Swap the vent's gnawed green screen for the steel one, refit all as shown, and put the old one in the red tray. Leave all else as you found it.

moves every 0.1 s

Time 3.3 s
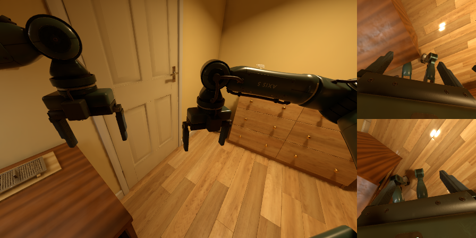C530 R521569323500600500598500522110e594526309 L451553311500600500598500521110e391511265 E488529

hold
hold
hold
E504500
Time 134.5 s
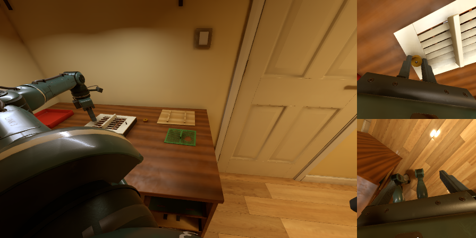C535 R592567263500600499571500430110e620524193 L386594386500600501561501420025e397538310 E545534

L499501499499560500500
L499501499500560501500
L499501499500560501500
L499501499500560500500
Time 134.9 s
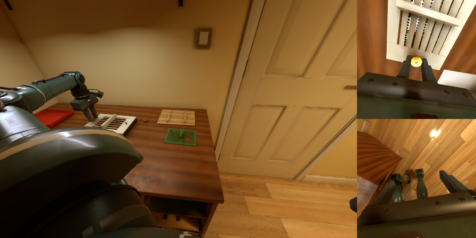C535 R592567263500600499571500430110e620524193 L386595386500600501476501403025e397538310 E545534

L499501499500560500500
L499501500500556501500
L499501500500535501500
hold
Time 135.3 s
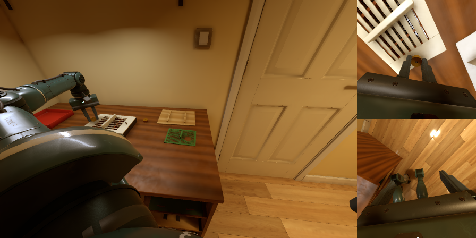C535 R592567263500600499571500430110e620524193 L386595386500600501418501443025e397538310 E545534

L499501500499502500500
hold
hold
L499501500500475501510
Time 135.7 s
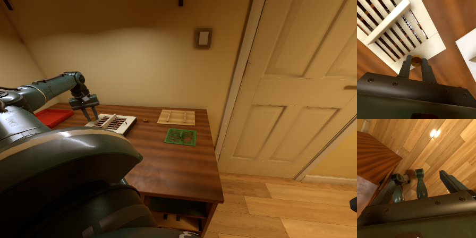C535 R592567263500600499571500430110e620524193 L386595386501600501415501447025e397539311 E545534

L499501500500450501500e500501499
L500500500500440500500
L500499500501440500500
L500500500501440500500
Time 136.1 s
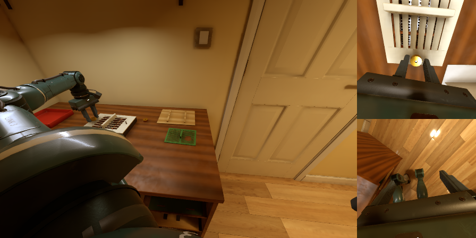C535 R592566262500600499571500430110e620524193 L385594385500600501469501405035e397538310 E545534

L500500500500440500500
L501500500500440499500
L501500501500440500500
L500500500500440500500e500501500
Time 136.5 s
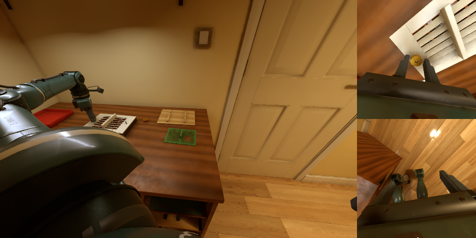C535 R592566263500600499571500430110e620524193 L385594386500600501564501423035e397537310 E545534

L500500500500440500500
L500500500501440500500
L500500500500440500500
L500500500500440499500
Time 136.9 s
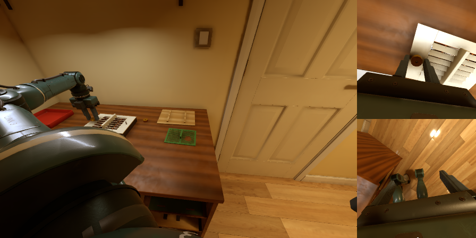C535 R592566263500600499571500430110e620524193 L385594386500600501600500502035e397537310 E545534

L500500500500440500500
L500500500500440500500
L500500500501440500500e499500499
L500500500501440500500
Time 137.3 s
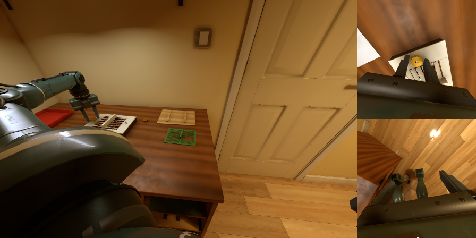C535 R592566263500600499571500430110e620524193 L385595386500600501561499579035e397537310 E545534

L500500500500441500500
L500500500500441500500
L500500500501440500500
L500499500501440500500
